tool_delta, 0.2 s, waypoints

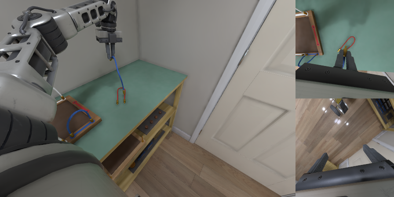R 388 244 -41, 0 100 0, -34 0 94, 110. L -194 218 583, -13 99 -3, 79 13 60, 11. Base. Head 35 41. Camera 1298, 0 66 75, 100 0 0

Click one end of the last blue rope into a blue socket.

L474506495501493518490 B500500500
